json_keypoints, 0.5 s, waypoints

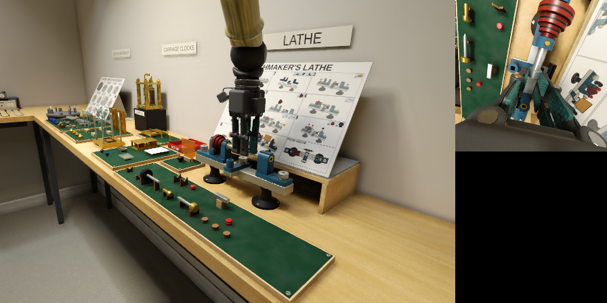R 837 -119 122, 0 -1 -100, 100 -8 0, 21. Base. Camera 312 -523 305, 72 63 -29, 67 -74 3
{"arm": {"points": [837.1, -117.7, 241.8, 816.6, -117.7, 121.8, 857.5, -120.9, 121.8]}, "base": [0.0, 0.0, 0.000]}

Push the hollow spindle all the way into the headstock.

{"arm": {"points": [838.1, -108.4, 243.8, 828.0, -109.3, 123.8, 848.0, -110.9, 123.8]}}
